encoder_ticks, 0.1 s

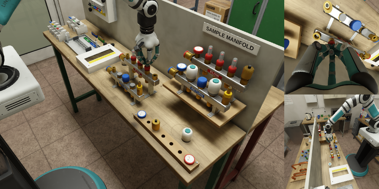R joints 8 39 93 0 48 -70, 636 -77 188, 0 0 -100, 46 89 0, 10, tips 0 -14 145, 12 -4 146, 8 9 146, -6 12 146, -14 -4 146. Torso joints 841. Base. Camera 93 -744 768, 45 59 -68, 78 -62 -2
2136,2487,3106,2049,2598,1250,10,0,-14,145,12,-4,146,8,9,146,-6,12,146,-14,-4,146,841,0,0,2048

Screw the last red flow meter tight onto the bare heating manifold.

2137,2486,3106,2048,2600,1562,0,0,-5,140,0,1,138,-2,0,138,-1,-3,137,1,0,137,842,0,0,2048
